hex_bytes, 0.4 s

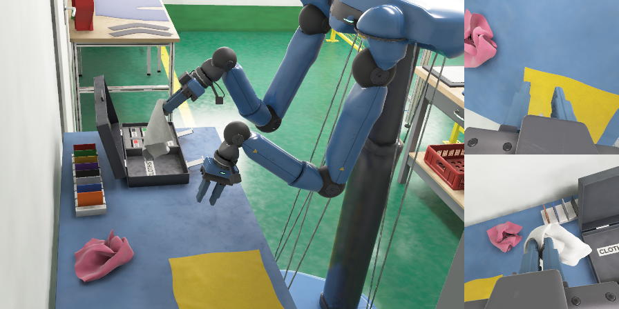R -138 725 1526, -72 67 -17, -17 7 98, 9. L -3 921 1331, -33 94 -8, 92 34 21, 32. Base. Camera 1102, 4 50 87, 100 -8 0

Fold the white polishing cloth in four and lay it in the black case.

7FD7E5805800800800EC67E9800807800800800A91801809802
